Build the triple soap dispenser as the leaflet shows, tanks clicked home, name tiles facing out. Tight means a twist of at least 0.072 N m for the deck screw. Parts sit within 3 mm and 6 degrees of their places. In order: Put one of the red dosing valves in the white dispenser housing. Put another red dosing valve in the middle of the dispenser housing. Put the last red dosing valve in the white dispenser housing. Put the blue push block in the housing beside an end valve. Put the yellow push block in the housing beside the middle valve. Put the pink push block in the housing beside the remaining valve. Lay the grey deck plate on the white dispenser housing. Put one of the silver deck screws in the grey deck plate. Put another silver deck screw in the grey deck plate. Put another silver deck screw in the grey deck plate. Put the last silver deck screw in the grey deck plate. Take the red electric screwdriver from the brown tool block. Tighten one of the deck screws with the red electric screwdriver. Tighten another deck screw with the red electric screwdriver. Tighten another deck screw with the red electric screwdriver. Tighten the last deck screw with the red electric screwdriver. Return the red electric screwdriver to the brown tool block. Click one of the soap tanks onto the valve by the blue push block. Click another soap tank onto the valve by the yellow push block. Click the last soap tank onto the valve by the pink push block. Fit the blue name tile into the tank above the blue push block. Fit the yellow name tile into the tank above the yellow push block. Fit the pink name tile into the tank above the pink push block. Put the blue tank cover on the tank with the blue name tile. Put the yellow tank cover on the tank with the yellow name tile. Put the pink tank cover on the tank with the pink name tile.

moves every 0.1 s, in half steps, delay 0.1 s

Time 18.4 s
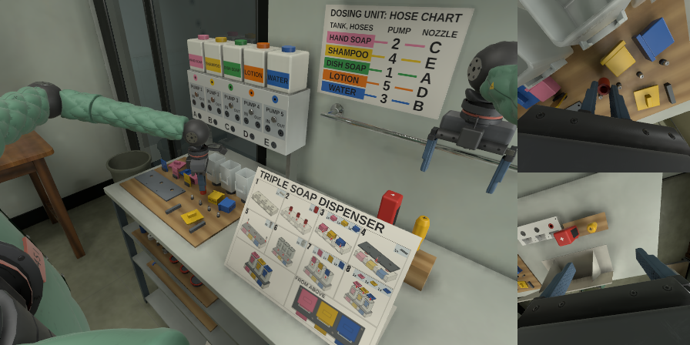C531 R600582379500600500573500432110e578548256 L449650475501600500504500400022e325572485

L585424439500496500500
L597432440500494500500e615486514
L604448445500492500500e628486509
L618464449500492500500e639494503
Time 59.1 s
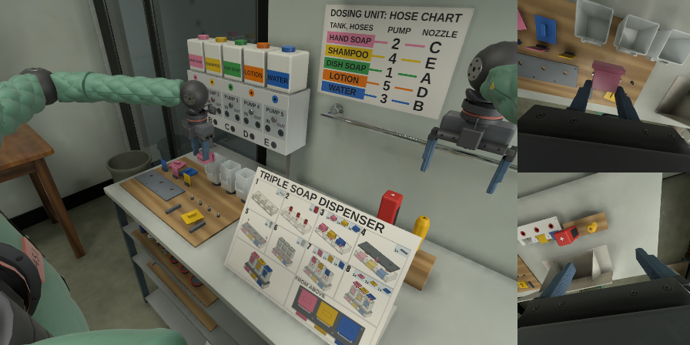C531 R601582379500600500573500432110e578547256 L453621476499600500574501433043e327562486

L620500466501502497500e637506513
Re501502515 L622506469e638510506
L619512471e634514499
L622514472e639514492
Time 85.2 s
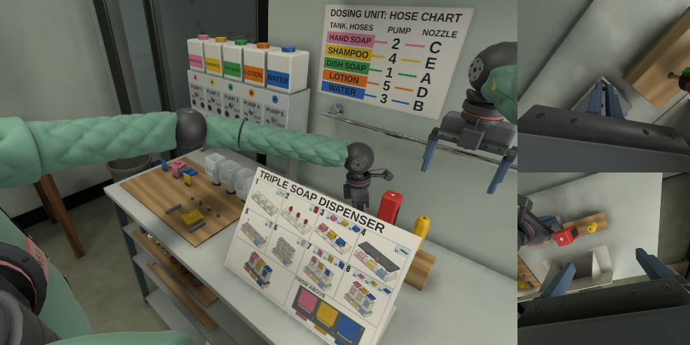C531 R601582379500600500573500432110e578547256 L580653432520598496478500403008e444584454

L497506499
L497506499
L497504499
hold
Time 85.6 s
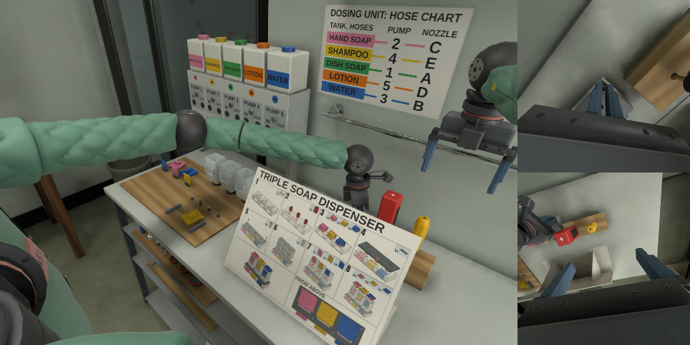C531 R601582379500600500573500432110e578547256 L580655432520598496478500402008e444585454

L498498501
hold
hold
L497498499499500498511
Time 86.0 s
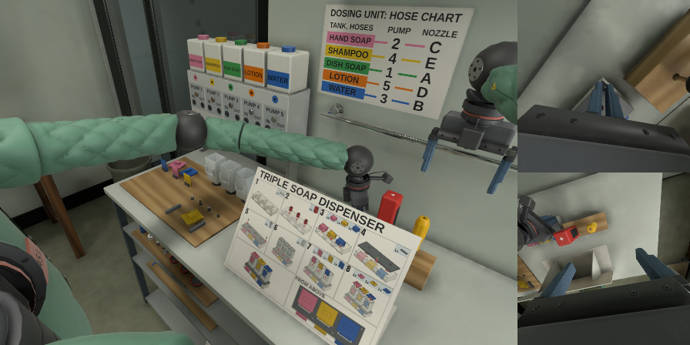C531 R601582379500600500573500432110e578547256 L580655432520598495478500402008e444585454

hold
hold
hold
L497492499e517498486
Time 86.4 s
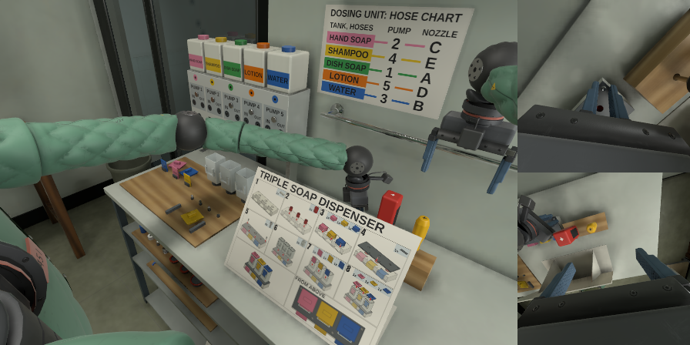C531 R601582379500600500573500432110e578547256 L580655432520598495478500402019e444585454

L496476500
L489458501500498500500
L465450508501492502500
L438444516502486504500
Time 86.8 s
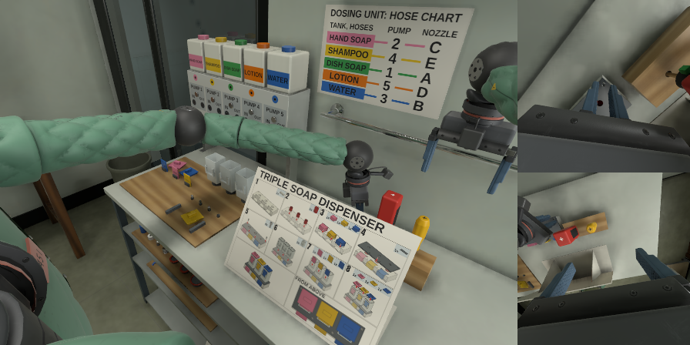C531 R601582379500600500573500432110e578547256 L579650432520598496479500402019e443582455

L409454525500480504500
L390464528500476504500e427484554
L383462532499472507500e421480552
L385454531499470507503e423480547
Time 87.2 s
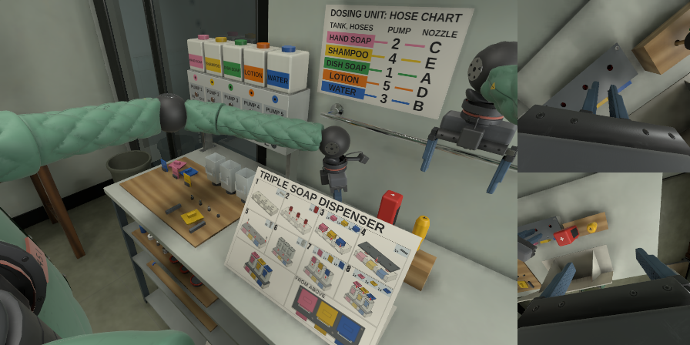C531 R601582379500600500573500432110e578547256 L558641438518598500495501400019e428577467

L390448529499472510500e426478541
L392440528499470510500e431470536
L392436528497470511500e429472532
L390440529497470511500e425478530
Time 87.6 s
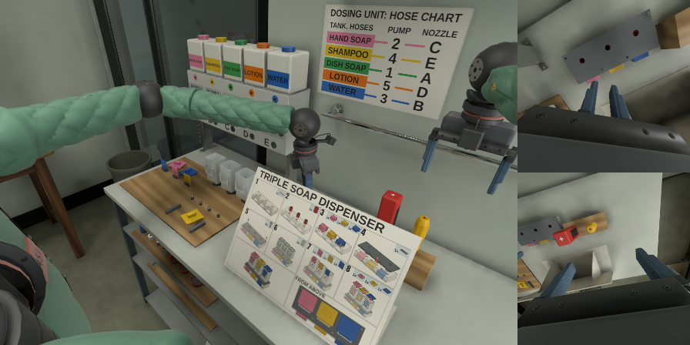C531 R601582379500600500573500432110e578547255 L535629444512599502518500402022e409569478

L385464527498468508500e420484528
L378488524498468508500
L376508523498472508500
L379524521497474506500
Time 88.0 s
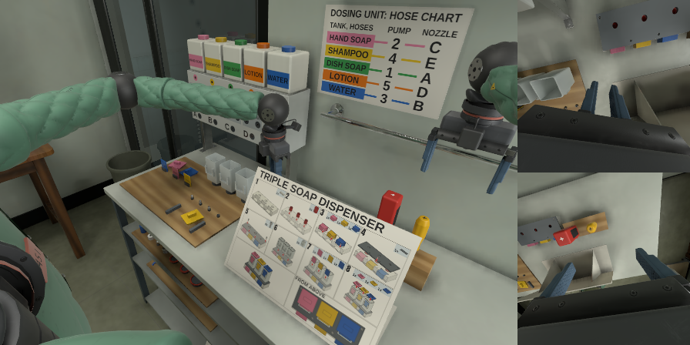C531 R601582379500600500573500432110e578547256 L510623450506600503540500408022e388565485

L380538518496474505500e405520514
L383544516497474504500
L383552516497474504500
L390554515497478504500
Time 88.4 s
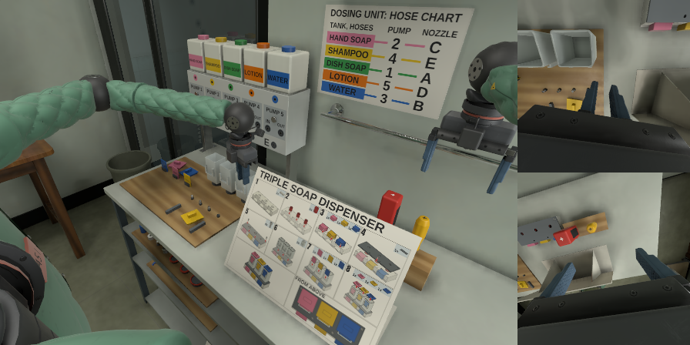C531 R601582379500600500573500432110e578547256 L484632454503600502557500418022e364568489

L391558514497478504500
L398560513499480503500e414522493
L418556509498484501500
L440550508498488501500
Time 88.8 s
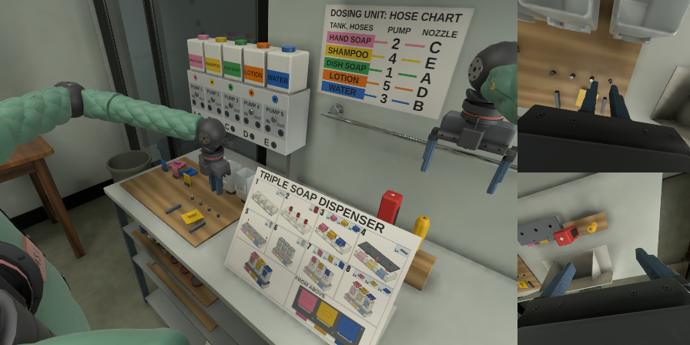C531 R601582379500600500573500432110e578547255 L462645457501600501570500428022e342573488

L465540503498492501500
L485524502
L495512498
L497502499
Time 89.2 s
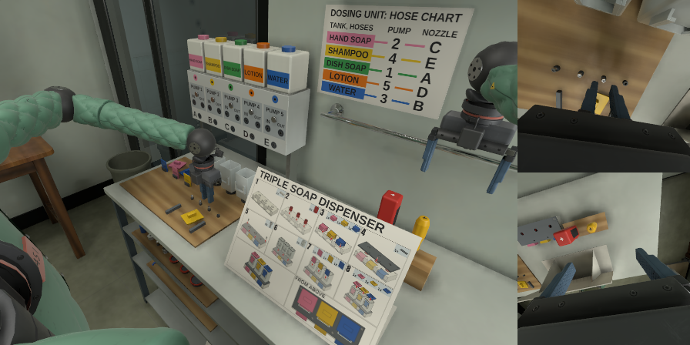C531 R601582379500600500573500432110e578547256 L455653458500600500573500432022e334577487

hold
hold
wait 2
L502498499
hold
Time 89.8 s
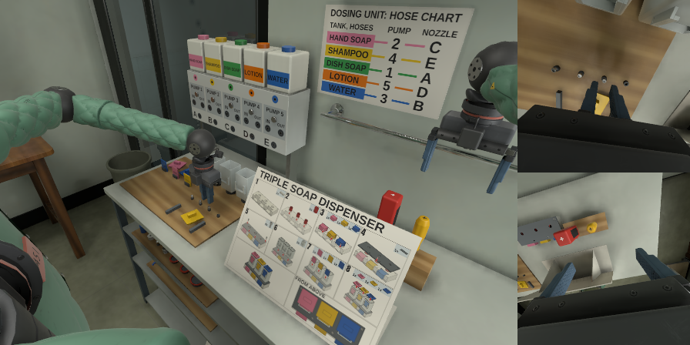C531 R601582379500600500573500432110e578547256 L455654458500600500573500432022e333577487

hold
hold
L497514499
L498532501
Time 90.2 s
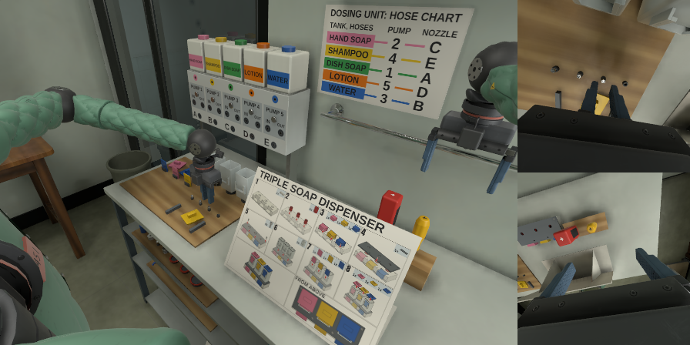C531 R601582379500600500573500432110e578547256 L455654458500600500573500432022e334577487

L500534500
L499526498
L497512499
L497502499500500500478
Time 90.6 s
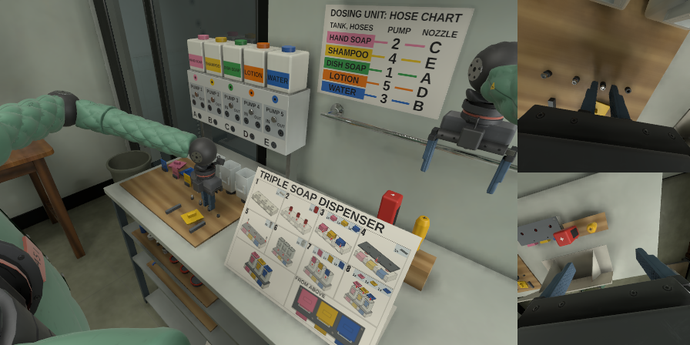C531 R601582379500600500573500432110e578547256 L456661458500600500573500432022e335580486

L497498499
hold
hold
hold
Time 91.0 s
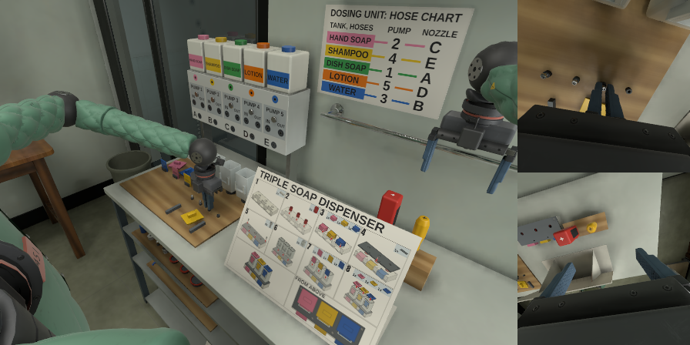C531 R601582379500600500573500432110e578547256 L455661458500600500573500432008e335581486

hold
L497494499e513496502
L497478499
L502458499
L516436496
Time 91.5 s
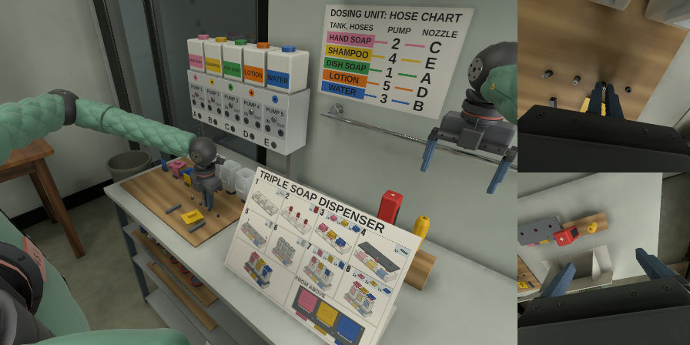C531 R601582379500600500573500432110e578548256 L455659458500600500573500432008e335579486

L536418494
L566412491e579470511
L593420487
L610428485
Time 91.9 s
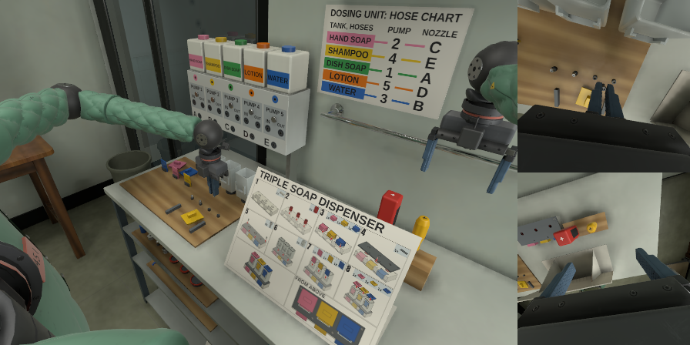C531 R600582379500600500573500432110e578547256 L464643457500600500573500432008e342573488

L616440482
L616446479e631482494
L618452478
L619462476
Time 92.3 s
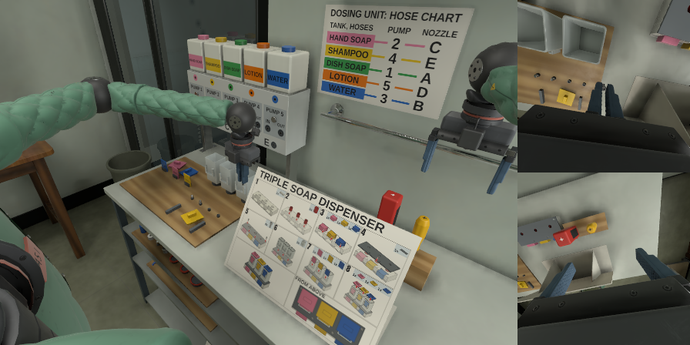C531 R601582379500600500573500432110e578547256 L490630453499600500573500432008e368568489

L622472472
L621492467502500499500e629504465
L623512462e632508457
L615532460e626520451
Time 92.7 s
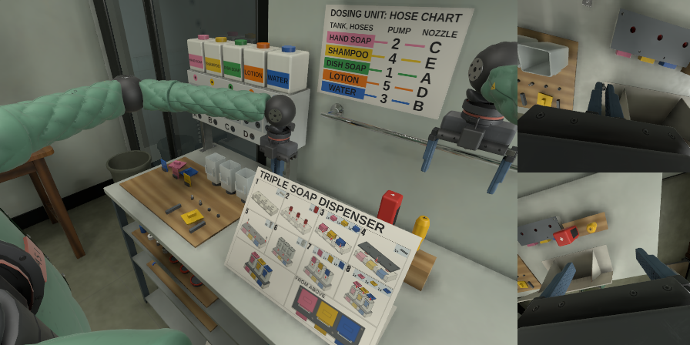C531 R601582379500600500573500432110e578547255 L517625447499600500573500432008e396567483

L607548457e619534446
L599560459e610540442
L592568461
L573570467
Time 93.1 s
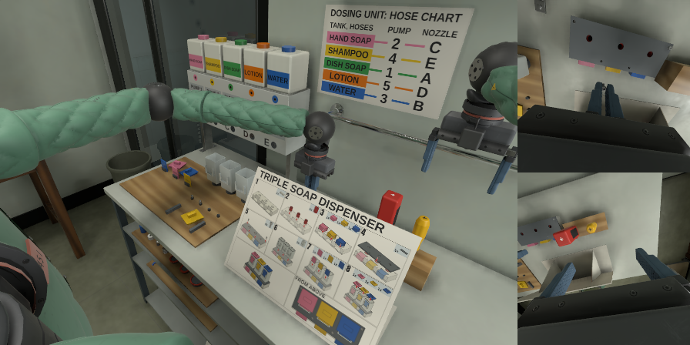C531 R601582379500600500573500432110e578547256 L542635438499600500573501432008e421571472

L548566476
L525548488
L509534495
L498514501
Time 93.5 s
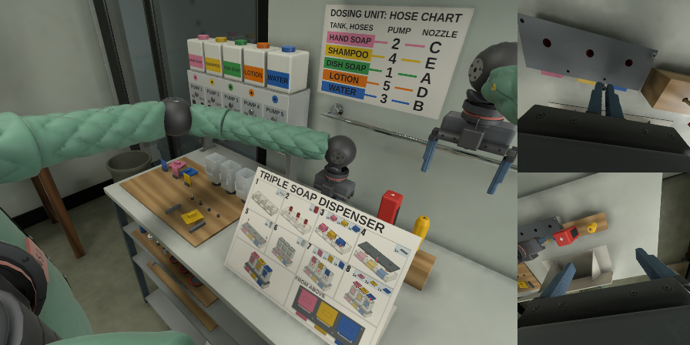C531 R601582379500600500573500432110e578547256 L555649432499600500573501432008e433579464

hold
hold
L498498501
hold
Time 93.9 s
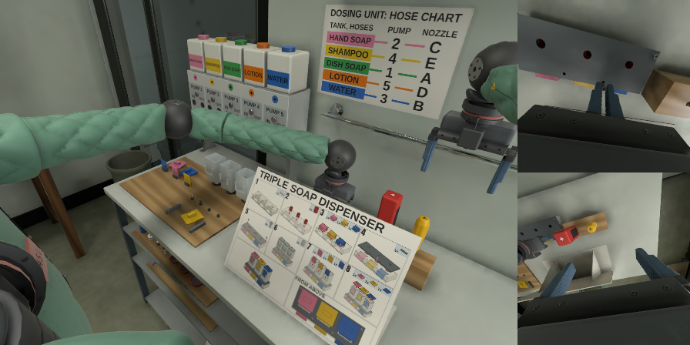C531 R601582379500600500573500432110e578547256 L555651432500600500573500432008e433580464

L497502499
L496504500
L496506502
L498504501
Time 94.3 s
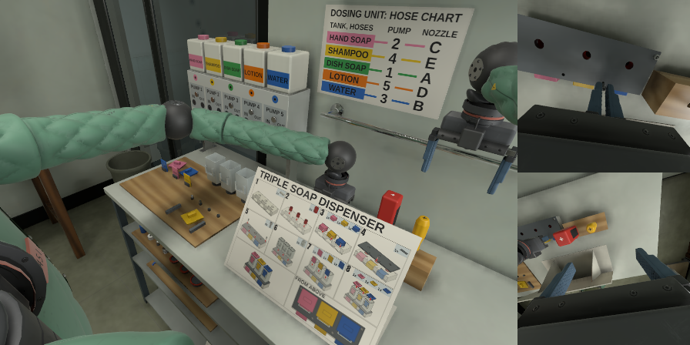C531 R601582379500600500573500432110e578547256 L555652432500600500573500432008e433581463

L497502499e517502489
L497502499e515502490
L497504499e512512489
L497506499
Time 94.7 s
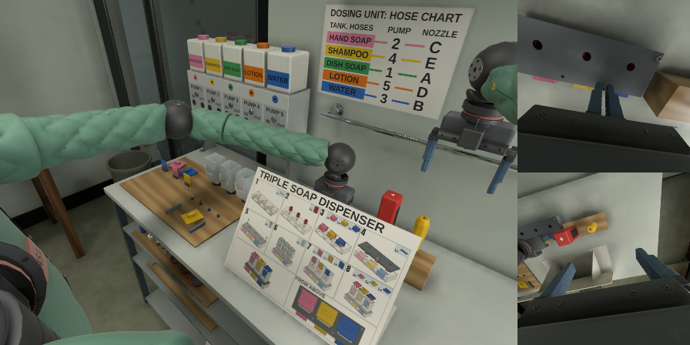C531 R601582379500600500573500432110e578547256 L555653432500600500573500432008e433580463

L498504501
L497504499
L497502499
hold
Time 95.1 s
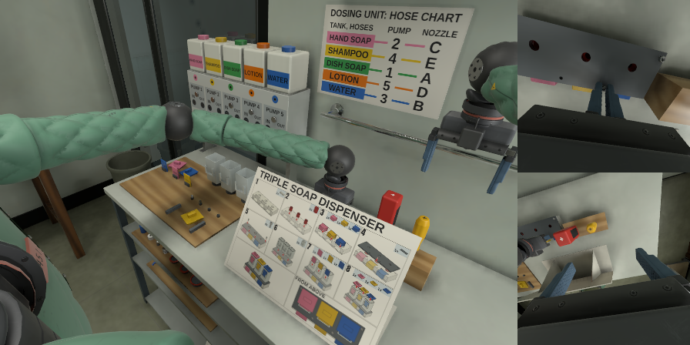C531 R601582379500600500573500432110e578547256 L555655432500600500573500432008e433582463

hold
L497498499500500500511
hold
hold
hold
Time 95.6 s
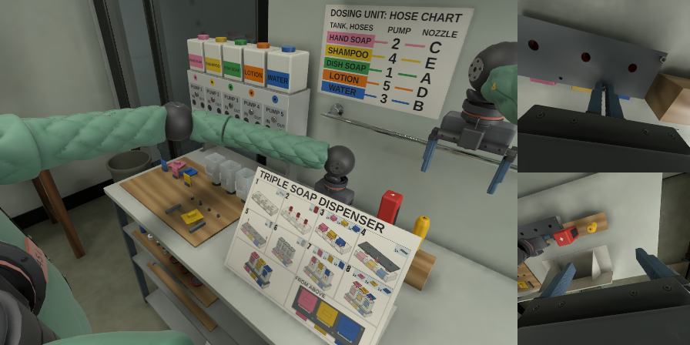C531 R601582379500600500573500432110e578547256 L555655432500600500573500432014e433582463

L496486500
L496468500
L482446505
L459426513
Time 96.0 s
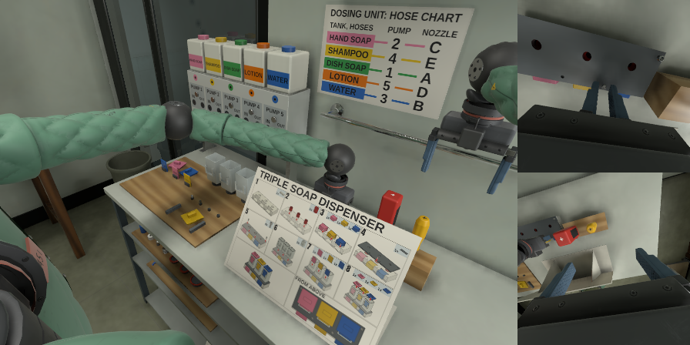C531 R601582379500600500573500432110e578547256 L555653432500600500573500432019e433581464

L436416521e455464534
L419416526e438462541
L405420531500502500500e424466544
L399430533e418470543
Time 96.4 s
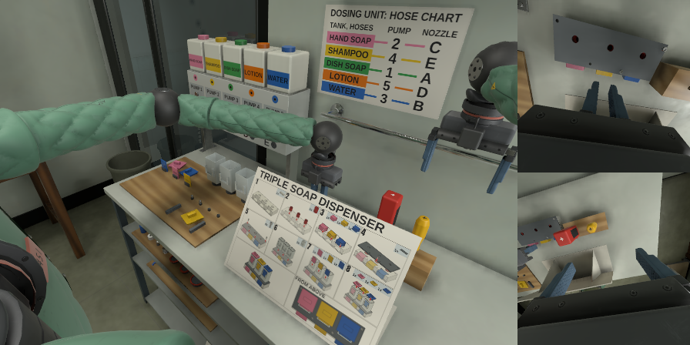C531 R601582379500600500573500432110e578547256 L543636436500600501573500432019e420572472

L395446533
L387460535
L383480537498500501503
L380502539e393508529
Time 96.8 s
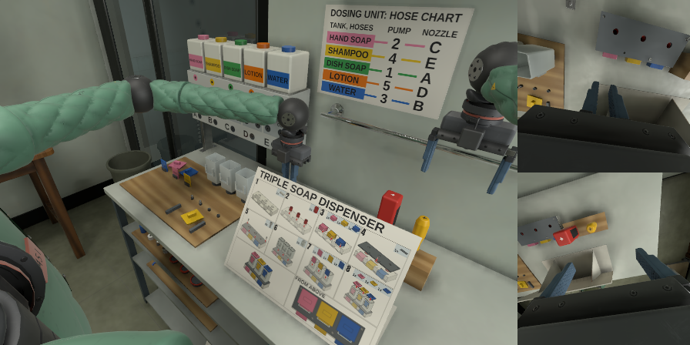C531 R601582379500600500573500432110e578547256 L520624444501600501572500431019e399566482

L381522536e398514522
L384536534e401522516
L389546534e403524510
L389548534498498501500e398524506
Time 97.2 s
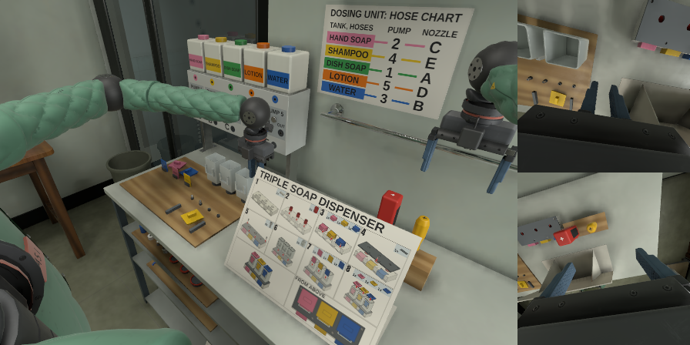C531 R601582379500600500573500432110e578547255 L494628452501600500572500431022e372568488

L388544532e398518501
L387542530
L385540531
L389540531
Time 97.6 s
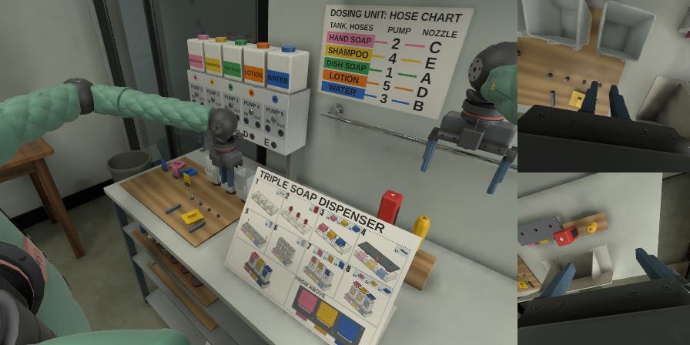C531 R601582379500600500573500432110e578548255 L470638459501600500573500432022e347571489

L405542527501500502503
L426546520e439510488
L454542512e468508492
L478532505
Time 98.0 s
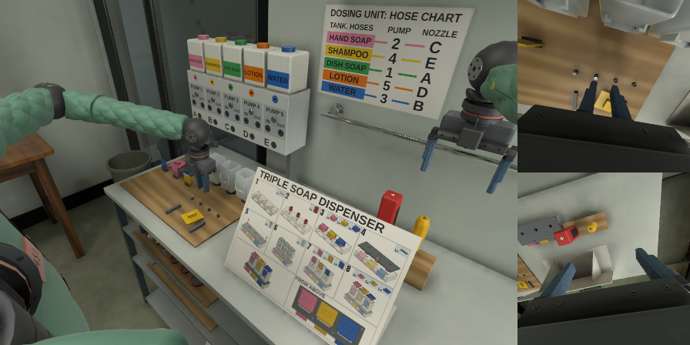C531 R600582379500600500573500432110e578548255 L449649465500600500573500432025e326574485

L492520502
L497506499
hold
hold
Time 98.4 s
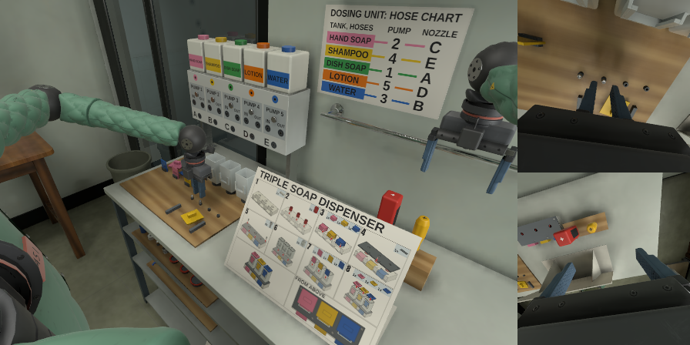C531 R601582379500600500573500432110e578547256 L446654466500600500573500432025e323575485

hold
L499514498
L500532500
L498534501
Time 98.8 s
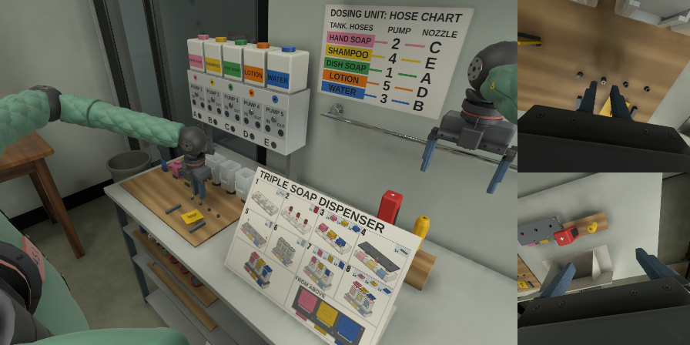C531 R601582379500600500573500432110e578547256 L446656466500600500573500432025e323576485

L497526499
L498512496
L499502498499500498475
hold
